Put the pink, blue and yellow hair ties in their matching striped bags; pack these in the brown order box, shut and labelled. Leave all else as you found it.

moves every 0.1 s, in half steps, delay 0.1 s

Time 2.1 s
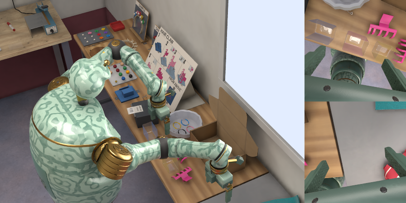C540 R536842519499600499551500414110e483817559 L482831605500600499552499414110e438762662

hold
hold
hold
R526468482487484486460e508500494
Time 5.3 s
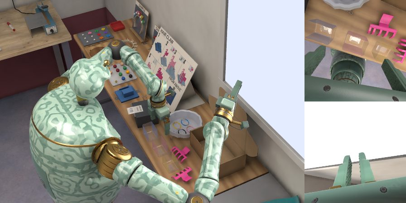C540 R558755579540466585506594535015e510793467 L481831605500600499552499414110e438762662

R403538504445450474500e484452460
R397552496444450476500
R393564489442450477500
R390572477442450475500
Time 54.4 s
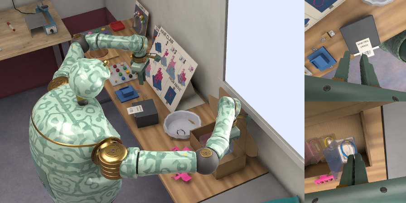C540 R551836570500600500541500409001e521783504 L462814666501600500464500407020e392766686

R499576502500500500500
R499568502
R500556500
R498544499
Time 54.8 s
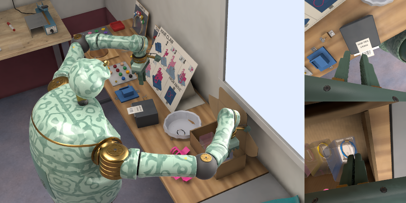C540 R552852570499600500541500409001e520790506 L462814666501600500464500407020e392766686

R498528499
R498512499
R500502500500500500512
hold
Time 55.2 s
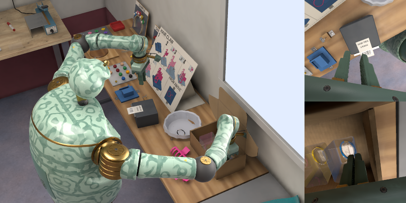C540 R551857570500600500541500409002e520792506 L462814666501600500464500407020e392766686

R500496500
hold
hold
hold
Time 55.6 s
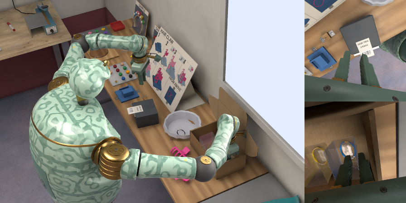C540 R552857570500600500541500409013e520792506 L462814666501600500464500407020e392766686

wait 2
R499454498 L543500473492500483510
R499408498 L586502447485500465500
R501384498 L608502435483500456500
R502392494500498500516 L608500435484500454500
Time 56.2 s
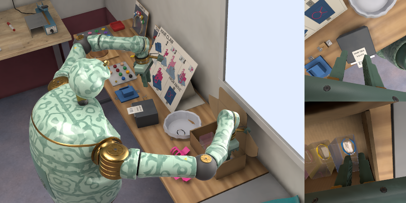C540 R552845570500600500541500409013e521785505 L474815660516599493464499407030e398771686

R512406480506486493500 L608500435482500453500
R523426463516470486500 L608498435482500453500
R537448444527454478500 L607498439482498453500
R545462430533444472500 L605498444482498453525
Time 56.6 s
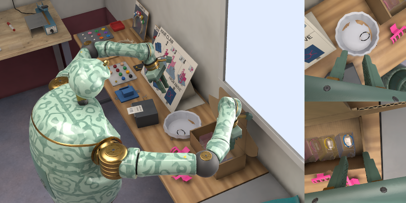C540 R555827565506599508553504416029e521780492 L496815647545588482464499407030e406779683

R549470422535438470500 L601504460487500465500
R548470424536438469500 L596512475492500477500
R551474437535440470500 L596518492496500486500
R551480458531444471525 L593522501496500491500
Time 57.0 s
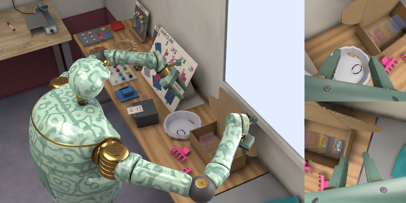C540 R565820550517591538585506448029e513785470 L516817640562575475464499407055e417787678

R552494498522460479500 L590522507498498491500
R550506529514474487500 L583524507498498491500
R531508530506488493500 L553514504
R511504513 L520504502
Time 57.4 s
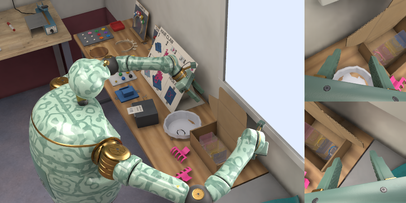C540 R576820550515582555596501472054e514788473 L534822641565571474464499407055e428791670

R497498503 L500496500
R496498501
hold
hold
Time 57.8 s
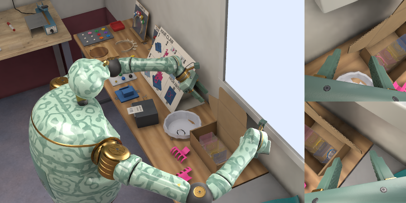C540 R576820550516582555596500472054e514789474 L535821641566571474464499407055e428791670

hold
hold
hold
R507522519500498500500 L521516491
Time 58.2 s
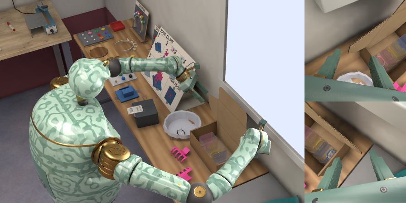C540 R576820550516582555596500472054e514789474 L535822641566571474464499407055e428791670

R513546535500496500500 L540530484502502501500
R512552539 L544536483
R509538527 L532528488
R501524517 L519520491
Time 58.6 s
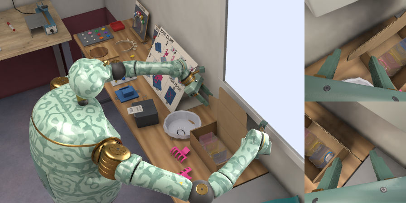C540 R579828557515582555597500474054e516793481 L542828638565571474463500407055e435794663

R501516513500502500496 L512514493501498498496
R503510505500504500500 L507510496500496500500
R504504499500506500500 L500504500500494500496
R497498495500514500496 L492498498501486498500
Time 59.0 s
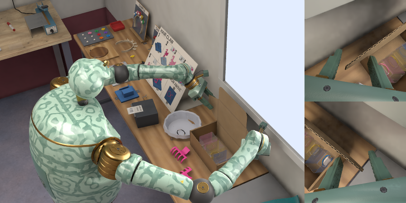C540 R579832559516582555596500472050e516794482 L545831637566571475465500406047e437795661

R489496495500522500500 L487496496501478498496
R481498493500530500496 L483498493500470500500
R477500492500536500500 L482498489500462500496
R474500495500540500496 L483498487500458500500
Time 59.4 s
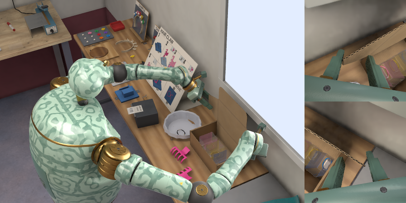C540 R577832558525582551590500456042e514793476 L542830636569571487482500402039e434794664

R474498497500542500500 L483498485500458500496
R475498501502540501496 L484498483500460500500
R477498502502540501500 L485498479500460500496
R476500504500540500496 L487498480500460500500
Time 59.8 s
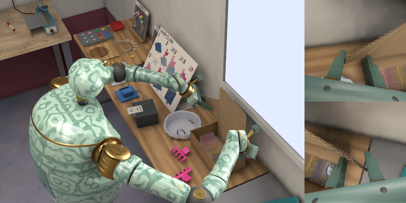C540 R572832557539582542573500432035e513792473 L539830633570571508512500401032e436795661

R476500506499540502500 L488500478502460501497
R475500508499540502496 L488500478502458501500
R475498508500540500500 L490498476500460500500
R472500511500538500496 L491498473500472500500
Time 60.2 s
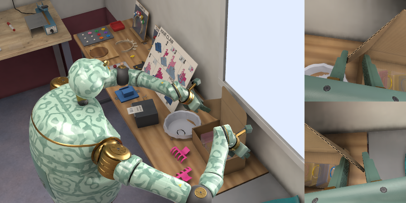C540 R567832558550582529550500414028e514793476 L537830629565571529540500408029e442796654

R470500517499534502500 L491500466500484500496e521498471
R472498519499522502496 L491500466
R472498519 L495498467500498500496
R473500522500500500496 L497500468
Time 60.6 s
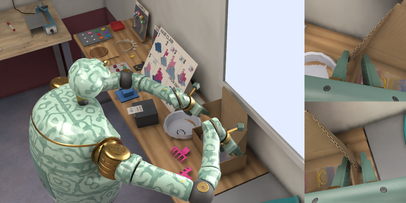C540 R562832561554582519532501405020e516793481 L535830623562571535549500413021e445796649

R475500522 L500500469502500501496
R481498524498500499496 L504500470
R485498523 L505498474500500500496
R489498516500496500497 L503498482498504499500
